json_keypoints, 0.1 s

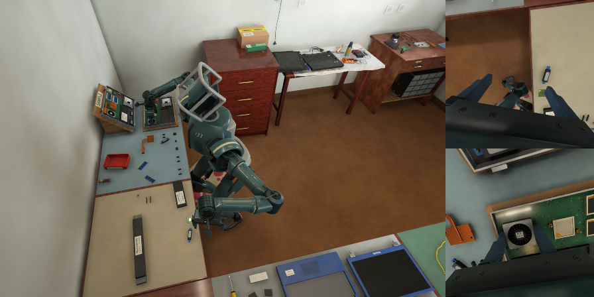R 265 -478 38, 11 -3 -99, -27 -96 -1, 55. L 265 459 142, -1 0 -100, 83 -56 -1, 110. Base. Camera 434 920 1228, -31 -59 -75, -88 47 0
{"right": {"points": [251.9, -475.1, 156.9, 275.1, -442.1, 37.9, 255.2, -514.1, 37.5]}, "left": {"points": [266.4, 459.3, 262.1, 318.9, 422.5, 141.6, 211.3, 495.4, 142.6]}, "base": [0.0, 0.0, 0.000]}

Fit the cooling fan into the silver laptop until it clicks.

{"right": {"points": [252.6, -474.2, 153.0, 273.9, -446.7, 33.7, 256.5, -509.3, 33.8]}, "left": {"points": [266.1, 459.7, 261.8, 318.7, 422.8, 141.4, 211.1, 495.8, 142.2]}}
